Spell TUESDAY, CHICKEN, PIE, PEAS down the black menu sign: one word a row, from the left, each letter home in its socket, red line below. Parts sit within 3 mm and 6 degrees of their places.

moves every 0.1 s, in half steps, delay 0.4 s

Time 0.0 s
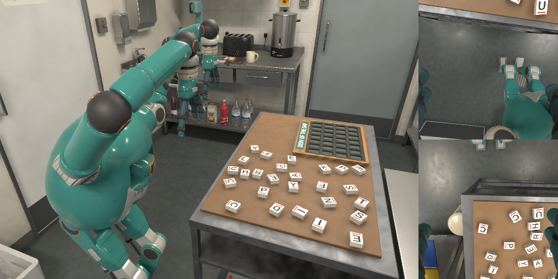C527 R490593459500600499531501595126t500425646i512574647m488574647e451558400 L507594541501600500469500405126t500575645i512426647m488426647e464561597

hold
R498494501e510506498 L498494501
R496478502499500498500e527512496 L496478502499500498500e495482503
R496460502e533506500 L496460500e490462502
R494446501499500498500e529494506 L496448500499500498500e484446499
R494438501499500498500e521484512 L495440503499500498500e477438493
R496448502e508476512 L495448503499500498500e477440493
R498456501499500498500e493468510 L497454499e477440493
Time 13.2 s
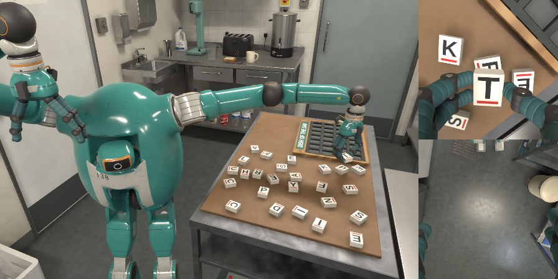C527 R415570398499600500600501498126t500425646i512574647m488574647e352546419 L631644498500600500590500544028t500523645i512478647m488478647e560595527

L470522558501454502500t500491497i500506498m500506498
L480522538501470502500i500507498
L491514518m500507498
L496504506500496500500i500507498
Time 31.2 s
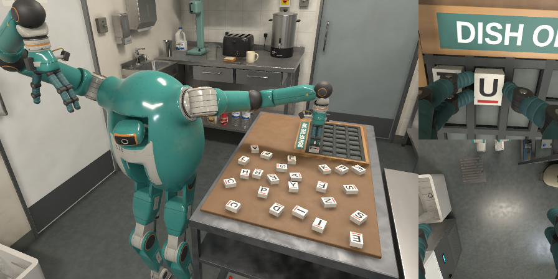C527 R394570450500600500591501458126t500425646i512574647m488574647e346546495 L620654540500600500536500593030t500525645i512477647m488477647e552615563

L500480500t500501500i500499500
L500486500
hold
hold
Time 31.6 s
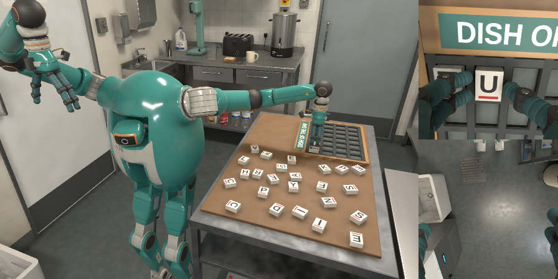C527 R394570450500600500591501458126t500425646i512574647m488574647e346546495 L620652540500600500536500593035t500526646i512474647m488474647e552614564

L500490487t500504500i500496500m500496500
L497478470t500510500i500490500m500490500e512498488
L493474448m500491500e518500483
L491480429e524502476
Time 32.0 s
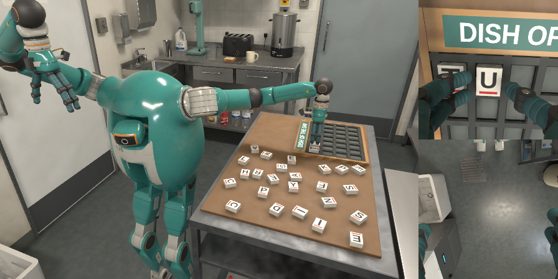C527 R394570450500600500591501458126t500425646i512574647m488574647e346546495 L620651540500600500536500593036t500527646i512474647m488474647e552613564

L491488409e530506466
L490496394e534510455
L486500381501500502500e538514445
L486500374e541496446
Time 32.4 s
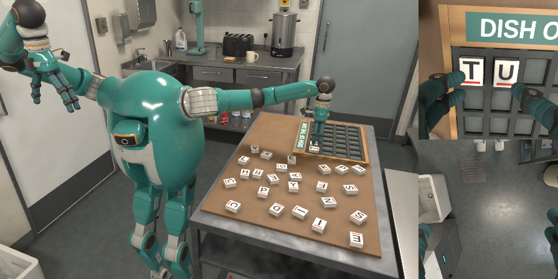C527 R394570450499600500591501458126t500425646i512574647m488574647e346546495 L619646529500600500536500593054t500536646i512465647m488465647e556613560

L487500372e542484443
L486500374
L486500374
L487498372e538486421
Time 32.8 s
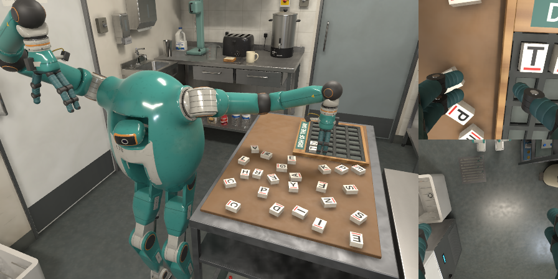C527 R394570450499600500591501458126t500425646i512574647m488574647e346546495 L617646504500600500536500593056t500537646i512464647m488464647e564614550

L487498372498498501500e535474420
L487500373
L487500373
L485500373
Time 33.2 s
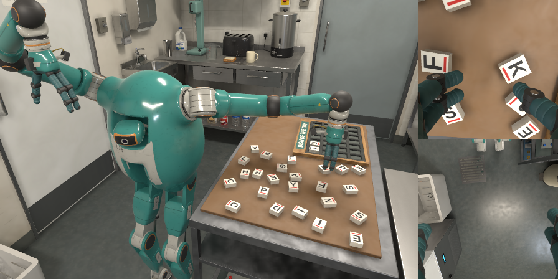C527 R394570450499600500591501458126t500425646i512574647m488574647e346546495 L614646477500600501536499593056t500537646i512464647m488464647e572611534

L485498373
L487498372e506460394
L487500373500500500500e497456389
L486504374
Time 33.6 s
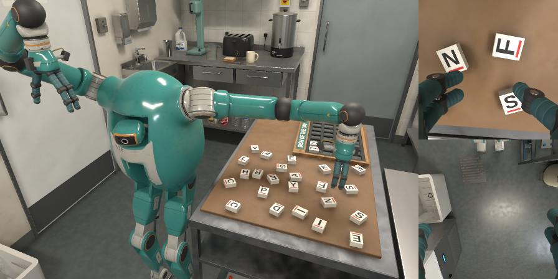C527 R394570450499600500591501458126t500425646i512574647m488574647e346546495 L611646449500600500535500594056t500537646i512464647m488464647e578607513

L486512385
L489524401
L493526428
L496522453
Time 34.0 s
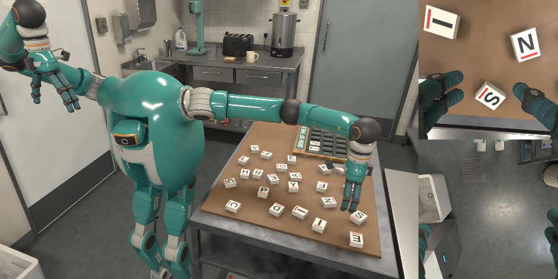C527 R394570450499600500591501458126t500425646i512574647m488574647e346546495 L608646422499600501535499594056t500537646i512464647m488464647e577599488

L498514477
hold
hold
hold
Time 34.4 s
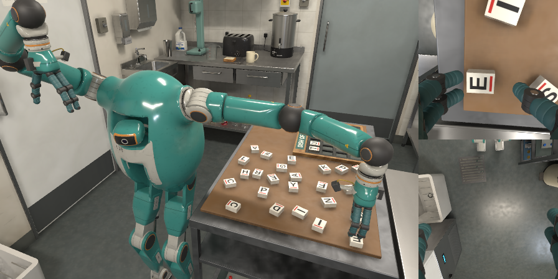C527 R394570450499600500591501458126t500425646i512574647m488574647e346546495 L607651406500600501535499594056t500537646i512464647m488464647e572597471

L505520497t500492500i500508500m500508500
L510536498t500497500i500502500m500502500
L508536498t500488498i500509499m500509499
L502522499t500495500i500505500m500505500
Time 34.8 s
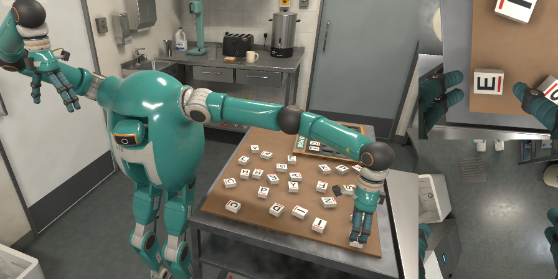C527 R394570450500600500591501458126t500425646i512574647m488574647e346546495 L607651405500600500535500594056t500537646i512464647m488464647e572598470

L500510500t500496500i500505500m500505500
Lt500497500
Lt500488497i500508498m500508498
Lt500481493i500514496m500514496
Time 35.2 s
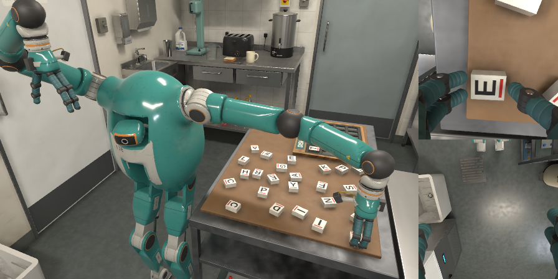C527 R394570450500600500591501458126t500425646i512574647m488574647e346546495 L608658405500600500535500594039t500527645i512472646m488472646e571601469

Lt500485495i500512497m500512497
L500498500
L500490500t500488497i500511498m500511498
L501480502500502500500t500489497i500510498m500510498
L501470513500504500500t500490497i500509498m500509498
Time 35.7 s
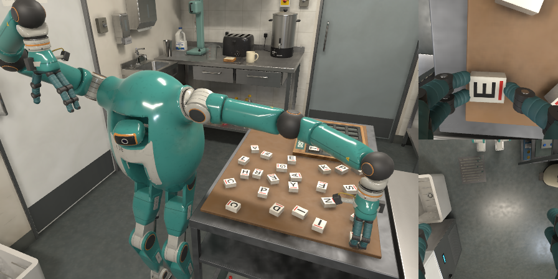C527 R394570450500600500591501458126t500425646i512574647m488574647e346546495 L608658405500600500535500594035t500525645i512473646m488473646e571601469

L502466528500508500500t500490497i500508498m500508498
L506466550500516500500t500491498i500507499m500507499
L509468571500522500500t500492498e527498576
L512472592500528500500i500506499m500506499
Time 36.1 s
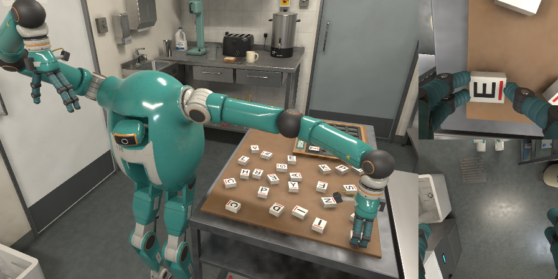C527 R394570450500600500591501458126t500425646i512574647m488574647e346546495 L608655405500600500536500593035t500526645i512473646m488473646e572599470

L513476609500532500500t500493498
L514480619500536500500i500505499m500505499
L515484623500538500500t500494499
L516492625500540500500
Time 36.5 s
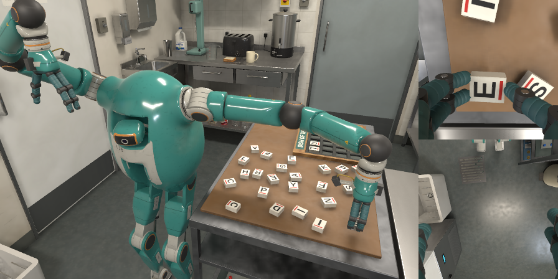C527 R394570450500600500591500458126t500425646i512574647m488574647e346546495 L610648417500600500548500588036t500526645i512473647m488473647e577598486

L514500626500540500500t500495499m500504499
L514502626501538502500i500504499
L514502624501538502500
L514502624500538500500t500495499i500503499m500503499
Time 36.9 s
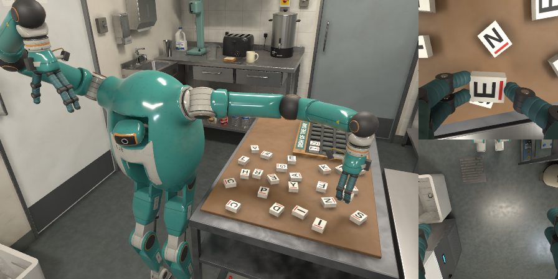C527 R394570450500600500591500458126t500425646i512574647m488574647e346546495 L613644442500600499570500572036t500526645i512473647m488473647e579600511

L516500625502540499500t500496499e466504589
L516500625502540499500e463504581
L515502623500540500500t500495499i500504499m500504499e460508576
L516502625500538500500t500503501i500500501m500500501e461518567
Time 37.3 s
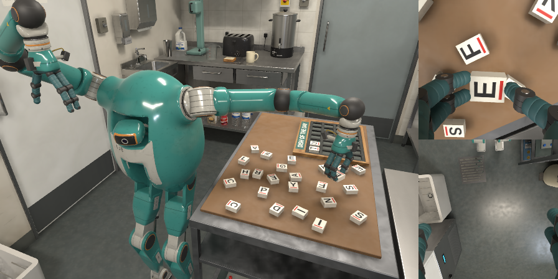C527 R394570450500600500591501458126t500425646i512574647m488574647e346546495 L616644470500600499587501549036t500526645i512473647m488473647e574601534

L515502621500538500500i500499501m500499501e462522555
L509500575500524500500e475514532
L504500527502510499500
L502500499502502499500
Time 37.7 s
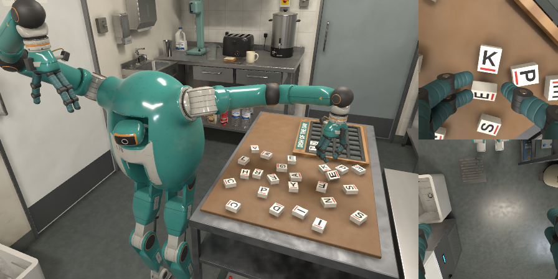C527 R394570450500600500591501458126t500425646i512574647m488574647e346546495 L619644497500600500598500521029t500522645i512476646m488476646e566603550

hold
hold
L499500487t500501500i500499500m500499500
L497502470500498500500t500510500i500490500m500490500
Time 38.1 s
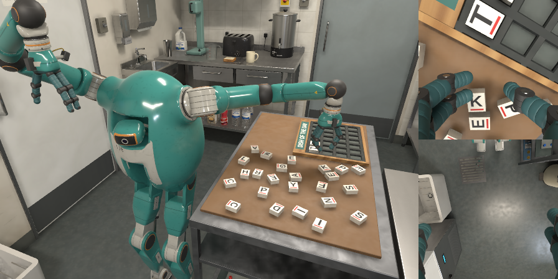C527 R394570450500600500591501458126t500425646i512574647m488574647e345546495 L620644510500600500600500507034t500526646i512475647m488475647e563605554

L497504446500496500500t500511500i500489500m500489500
L497504427500494500500
L494506412500492500500
L495506409500492500500e528510443
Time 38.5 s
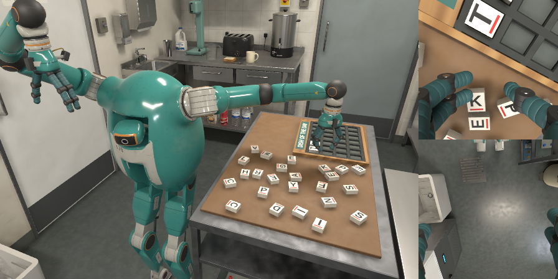C527 R394570450500600500591501458126t500425646i512574647m488574647e346546495 L620644508500600500600500507036t500527646i512474647m488474647e564605553

L495512427500494500500
L497516451
L498512477498498501500
hold
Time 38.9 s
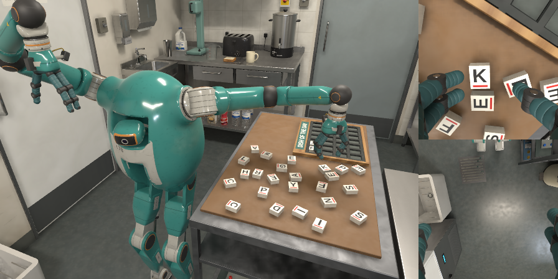C527 R394570450500600500591501458126t500425646i512574647m488574647e345546494 L619645492500600500599500512056t500537646i512464647m488464647e570606543

hold
hold
L501522497
L503542496
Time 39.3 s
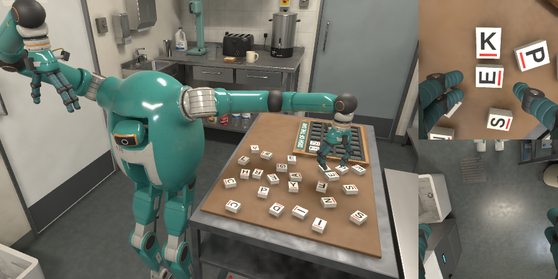C527 R394570450499600500591501458126t500425646i512574647m488574647e345546494 L619648483500600500599500514056t500537646i512464647m488464647e571607538

L503544496
L501534497
L500524500
L500516500
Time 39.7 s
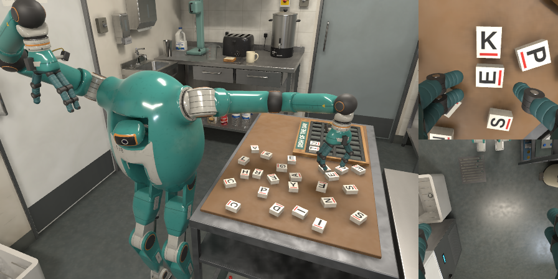C527 R394570450500600500591501458126t500425646i512574647m488574647e345546494 L619651483500600500599500514056t500537646i512464647m488464647e571609538

hold
hold
hold
L500500500t500491500i500509500m500509500
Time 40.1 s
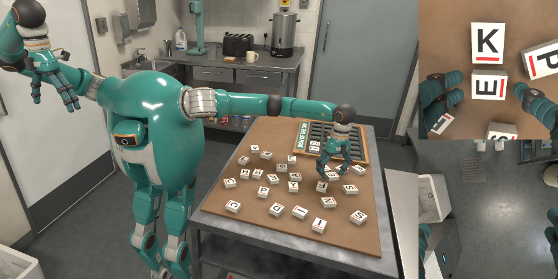C527 R394570450500600500591501458126t500425646i512574647m488574647e345546494 L619657483500600500599500514056t500537646i512464647m488464647e571612538

Lt500497500i500502500m500502500
Lt500488497i500509498m500509498
L500500500500498500500t500494500i500505500m500505500
hold
L500500500500500500500t500499500i500501500m500501500
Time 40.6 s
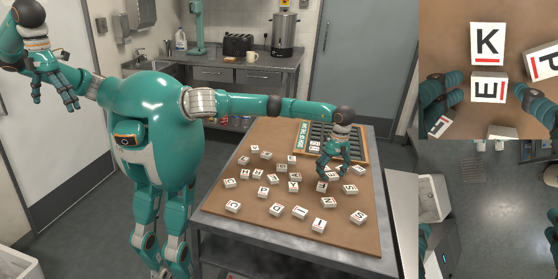C527 R394570450500600500591501458126t500425646i512574647m488574647e345546494 L619658482500600500599500514049t500533646i512468647m488468647e571612538

Lt500489497i500508498m500509498
Lt500481493i500514496m500514496
Lt500484495i500512497m500512497
Li500512497m500513497
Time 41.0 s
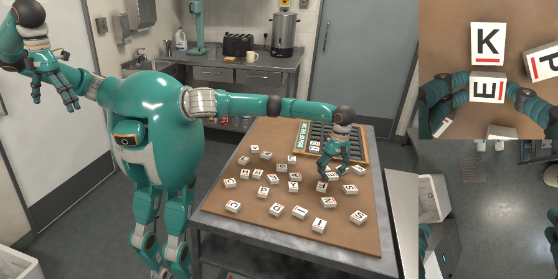C527 R394570450500600500591501458126t500425646i512574647m488574647e345546494 L619658482500600500599500515038t500527646i512472647m488472647e571612538

L500490500t500487496i500511497m500511497
L501480502t500489497i500510498m500510498
L502472514500502500500i500509498
L503466530500506500500t500490497m500509498
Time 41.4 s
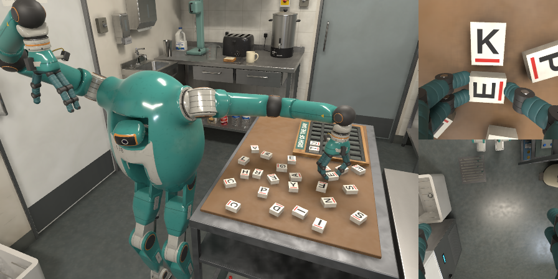C527 R394570450500600500591501458126t500425646i512574647m488574647e345546494 L619658483500600500599500515035t500525645i512473646m488473646e571612538

L502464552500512500500i500508498m500508498e488484532
L505468573500516500500t500491497e481486544
L507472596500520500500t500491498i500507499e473482557
L510476612500524500500e467480562
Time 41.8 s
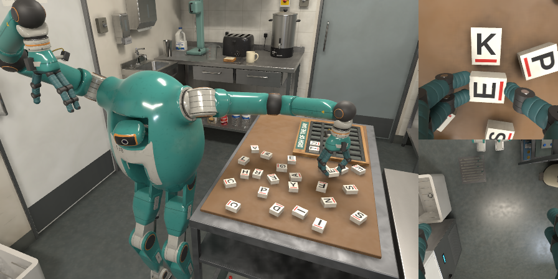C527 R394570450500600500591501458126t500425646i512574647m488574647e345546494 L620653485500600500599500513035t500526645i512473646m488473646e570609540

L511482623500526500500t500491498e461492558
L512486629502528499500m500507499e461506549
L511492632501530497500t500492498i500506499e462514542
L512500629500528500500m500506499e466514536
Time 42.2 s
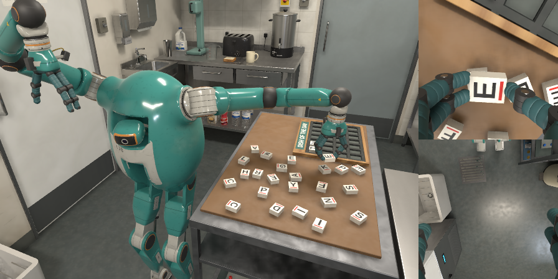C527 R394570450500600500591501458126t500425646i512574647m488574647e346546495 L621646505500600499600500498036t500526645i512473646m488473646e565605551

L510508617500526500500t500493498e472512526
L509516600502522499500i500505499m500505499e479510521
L506520574502516499500t500494499e484506514
L505520548502512499500
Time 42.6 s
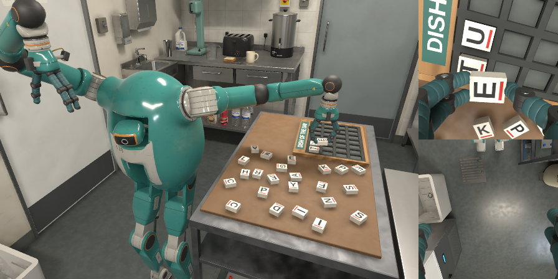C527 R394570450500600500591501458126t500425646i512574647m488574647e345546494 L623644533500600499598500478036t500526645i512473647m488473647e557607561

L504512522
L501506506t500494498i500504499
Lt500495498m500504499
hold
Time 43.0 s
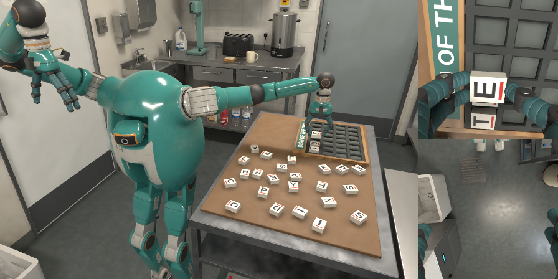C527 R394570450500600500591500458126t500425646i512574647m488574647e345546495 L624648550499600500594500465036t500526645i512473647m488473647e553609564

L500502500
L502512499t500493499i500505499m500505499
L503520501500498500500t500492498i500506499m500506499
L503522501
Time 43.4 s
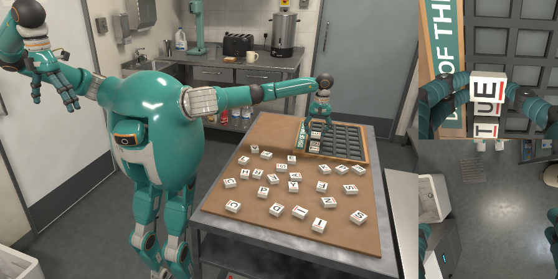C527 R394570450500600500591501458126t500425646i512574647m488574647e345546495 L624649551500600500593500465036t500527645i512473647m488473647e553609564

L502520499
L499514498
L500510500
L500506500t500494499i500505499
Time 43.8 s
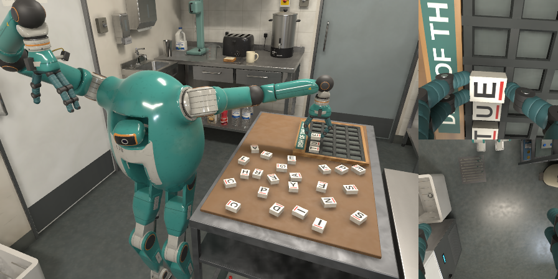C527 R394570450500600500591501458126t500425646i512574647m488574647e346546495 L625652551500600500594500465036t500526645i512473647m488473647e553610564

L500504500m500505499
L500502500
Li500504499
Lt500495499m500504499
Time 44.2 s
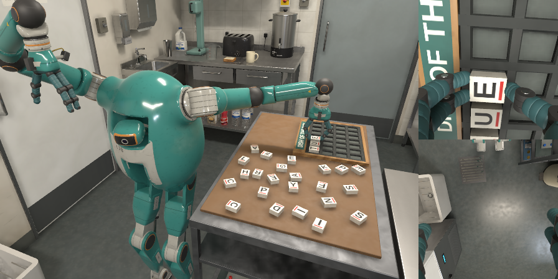C527 R394570450500600500591501458126t500425646i512574647m488574647e345546495 L625655551500600500594500465036t500526645i512473647m488473647e553611564

hold
Lt500496499i500503499m500503499
Lt500499500i500501500m500501500
Lt500501500i500499500m500499500
Lt500502500i500498500m500498500
Lt500503500i500496500m500497500
L500490500t500504500i500495500m500495500
L501480497500502500500t500508500i500493500m500493500
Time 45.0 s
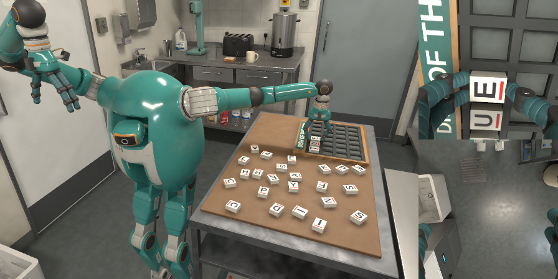C527 R394570450500600500591501458126t500425646i512574647m488574647e346546495 L625655551500600500594500465038t500528646i512473647m488473647e553612564

L500474487500508500500
L497474470500514500500
L496474449500526500500e512498488
L498476428500536500500
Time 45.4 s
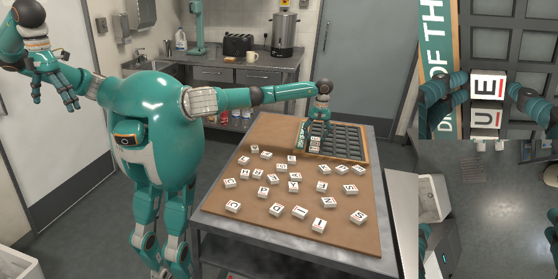C527 R394570450500600500591501458126t500425646i512574647m488574647e346546495 L625653551500600500594500465048t500532646i512467647m488468647e553610564

L496482407500546500500
L494488388498556501500
L494494377498562501500e535504457
L494498373500566500500e540506448
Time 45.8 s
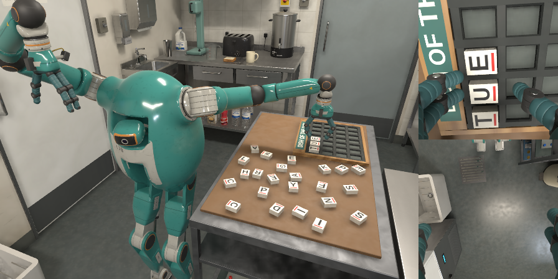C527 R394570450500600500591501458126t500425646i512574647m488574647e345546494 L624647540500600500586500449055t500537646i512464647m488464647e556609562

L495498370499566498500e541500441
L494498368497566499500e540496435
L494500368498566501500e541494428
L494500368500566500500e541492421
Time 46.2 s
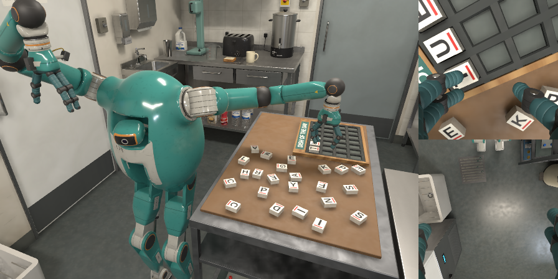C527 R394570450499600500591501458126t500425646i512574647m488574647e346546495 L623646515500600500555500417055t500537646i512464647m488464647e563609553

L495500370499566498500e536490417
L495498370497566499500e531486410
L494498368497566499500e528484403
L494498368499566498500e523482397
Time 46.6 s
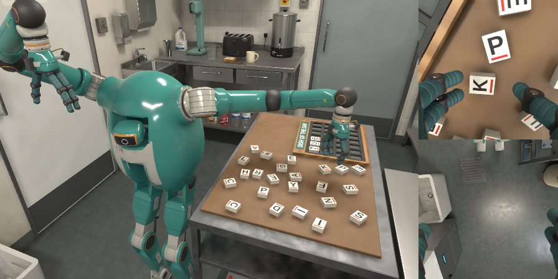C527 R394570450499600500591500458126t500425646i512574647m488574647e346546495 L622646486500600500509500400055t500537646i512464647m488464647e572607537

L495500370499564498500e516480393
L494502373497564499500e509480388
L493512382497560499500
L495522399499550498500
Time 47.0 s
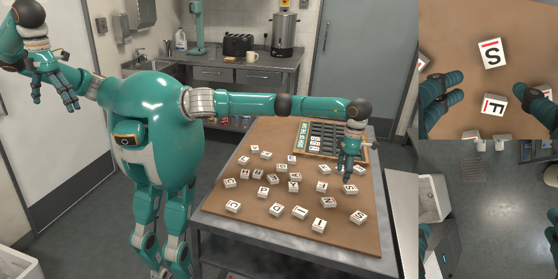C527 R394570450499600500591501458126t500425646i512574647m488574647e345546494 L621646458500600500460500408055t500537646i512464647m488464647e578604516

L497524427499536498500
L500520452497524499500
L501514478498512501500
hold
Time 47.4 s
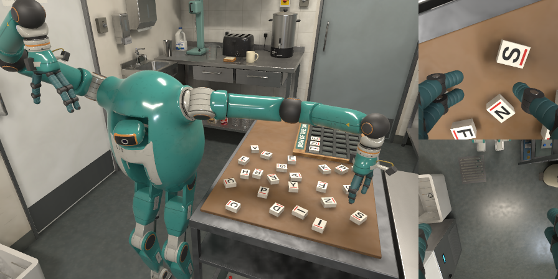C527 R394570450500600500591501458126t500425646i512574647m488574647e345546494 L620648433500600501425500433055t500537646i512464647m488464647e578600494

hold
L500500500499500498500
L500500500
hold
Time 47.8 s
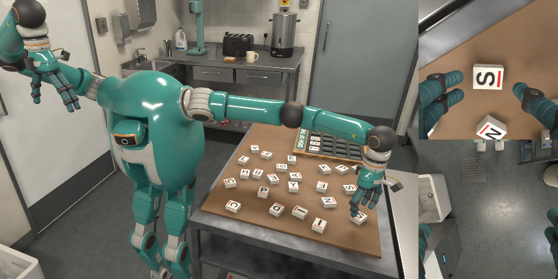C527 R394570450499600500591501458126t500425646i512574647m488574647e345546495 L620651426499600500418500443055t500537646i512464647m488464647e577600487

L500502500t500495500i500504500m500504500
L501522502500498500500i500510500m500510500
L501540502t500495500i500505500m500505500
L501536502500498500500t500494500i500505500m500506500
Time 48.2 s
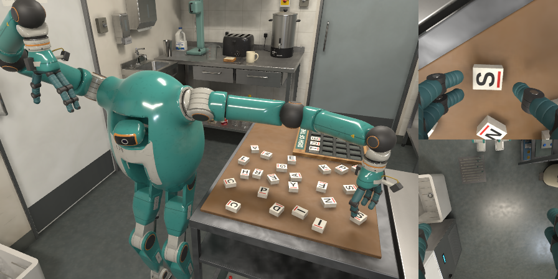C527 R394570450500600500591501458126t500425646i512574647m488574647e345546495 L620651427500600500418500443055t500537646i512464647m488464647e577600487

L500520500t500494500i500504500m500504500
Lt500494498i500506499m500506499
L500502500t500488496i500511497m500511497
hold
